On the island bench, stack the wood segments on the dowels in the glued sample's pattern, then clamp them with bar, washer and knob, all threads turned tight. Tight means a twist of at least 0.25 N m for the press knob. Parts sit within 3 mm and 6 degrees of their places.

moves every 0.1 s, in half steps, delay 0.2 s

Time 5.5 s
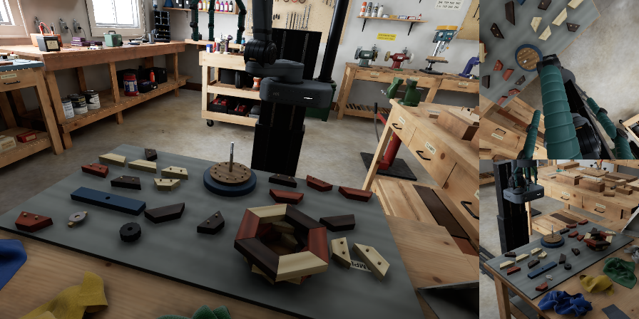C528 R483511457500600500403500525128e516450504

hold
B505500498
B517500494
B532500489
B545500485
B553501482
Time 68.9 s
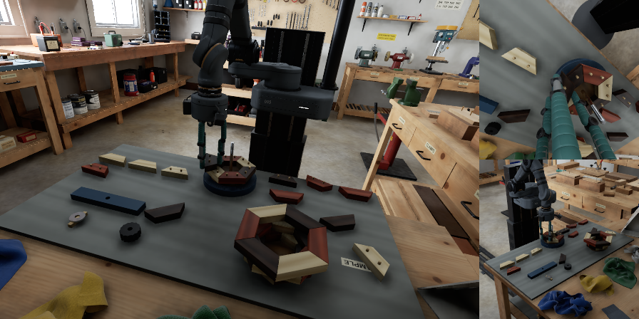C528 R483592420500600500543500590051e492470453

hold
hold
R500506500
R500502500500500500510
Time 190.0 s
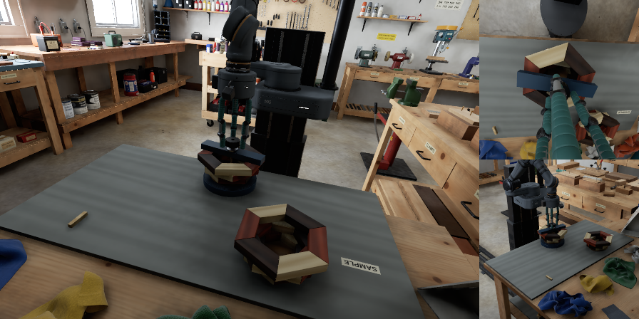C528 R501576421500600500581500558052e505465468

R499500497500392500500
R500500500500392500500
R502500501500392500500
R500500500500392500500
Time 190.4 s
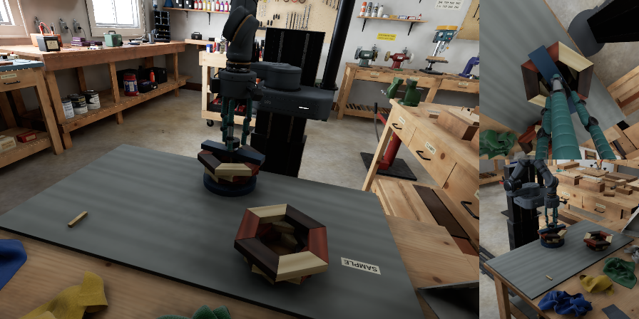C528 R501575421500600500513500599052e504464467

R500500500500392500500
R500500500500392500500e500498500
R500500500500392500500
R499500502500392500500
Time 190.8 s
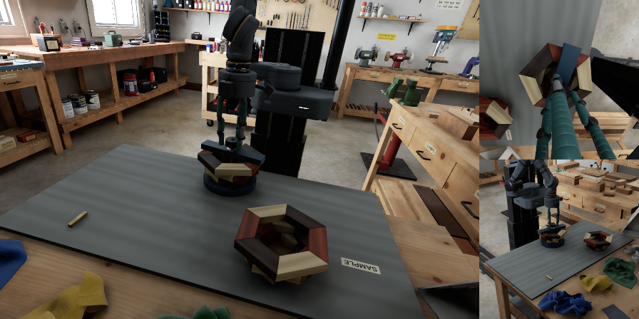C528 R501576421500600500436500577052e504462466

R500500500500392500500
R500500500500392500500
R500500500500392500500
R500500500500392500500e500500500
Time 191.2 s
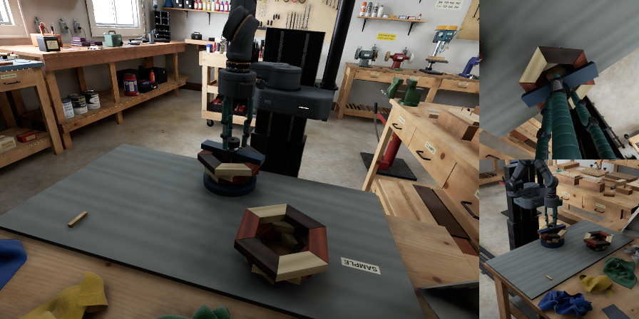C528 R501575421501600500400501506052e503462466

R500500500500392500500
R500500500500392500500
R500500500499392502500
R500500500499392502500
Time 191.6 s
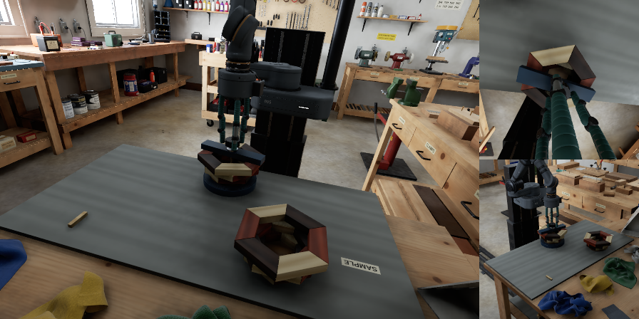C528 R501575421501600500428501431052e503461465

R500500500500392500500
R500500500502392501500
R500500500502396501500
R500500500500414500500e499502502
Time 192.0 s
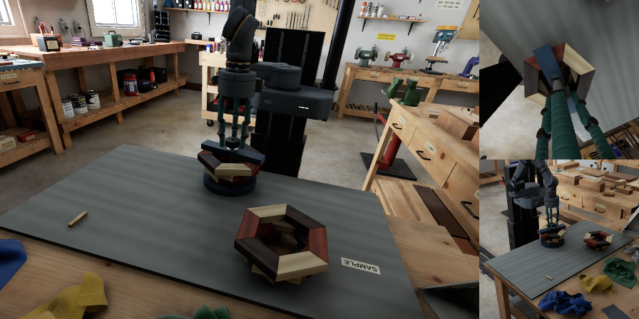C528 R501575421501600500501500400052e503460464

R500500500500436500482
R499500502500460500500
R500502500500480500500
hold
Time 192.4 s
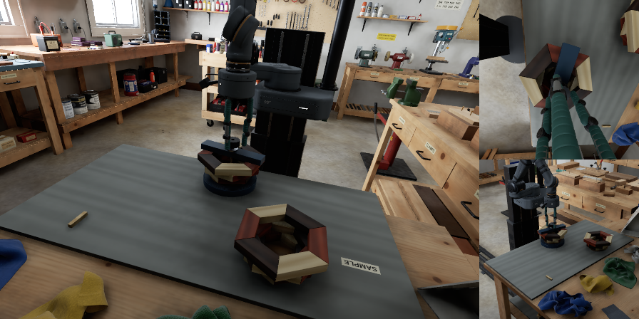C528 R501575421501600500557500418048e503460464

hold
R500502500500518500500
R500502500500538500492
R500504500500566500500
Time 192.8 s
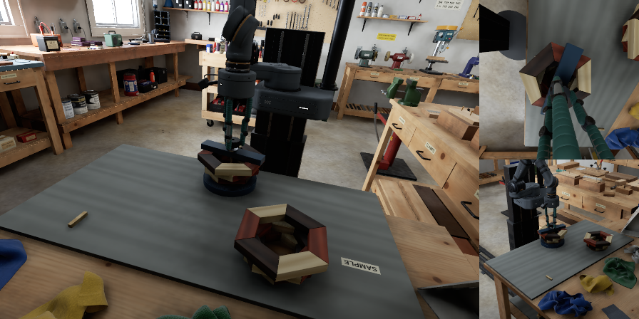C528 R501575421500600500560500420041e503460464

R502504501500590500500
R500502500500602500500
R500502500500606500500
R500502500500606500500
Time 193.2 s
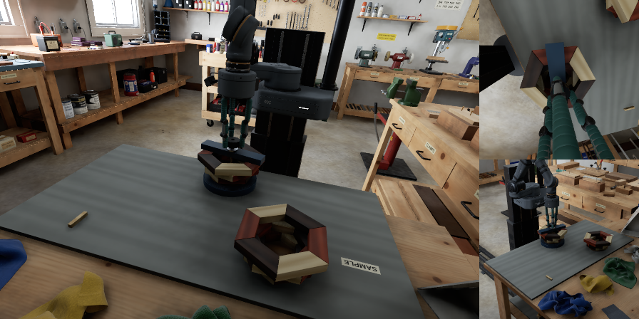C528 R501575421500600500510500401041e503460464

R500502500500604500500
R500502500500602500500
R500502500500604500500
R500502500500604500500
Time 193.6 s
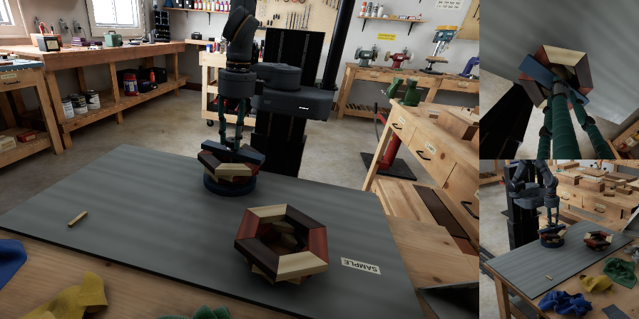C528 R501575421500600500437500422041e503460464

R500502500501604498500
R500502500501604498500
R500502500500604500500
R500502500500602500500
